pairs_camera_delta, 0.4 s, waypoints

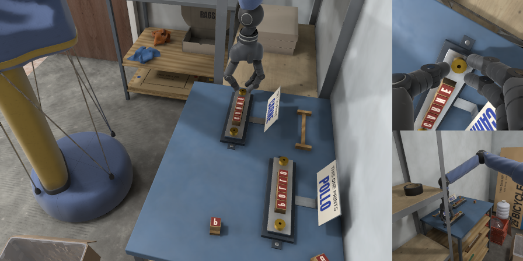R 167 -162 1158, 1 72 70, 99 -12 11, 23, tips 0 -23 175, 15 23 178, -15 21 176. Base. Camera 761, -1 -71 -70

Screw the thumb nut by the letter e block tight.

position x=+1 y=+1 z=-1 rotation rx=-0.3 ry=-32.5 rz=-31.4 grip=+4 thumb thumb_x=+0 thumb_y=-1 thumb_z=+1 index index_x=+0 index_y=+1 index_z=+0 middle middle_x=+0 middle_y=+2 middle_z=+1 | base forward=+0 left=+0 turn_left=+0.0
